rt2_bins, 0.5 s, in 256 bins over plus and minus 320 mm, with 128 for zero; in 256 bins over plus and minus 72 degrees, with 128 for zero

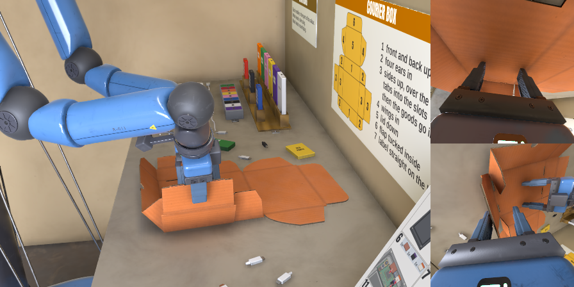R 519 -179 115, -9 43 -90, -25 86 44, 45. L 496 -36 20, 14 -53 -84, 97 25 0, 70. Base. Camera 683 -982 557, -14 91 -40, 99 12 -6

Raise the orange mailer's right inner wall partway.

0 122 149 119 90 119 131 133 128 128 128 128 128 128 65 128 128 128
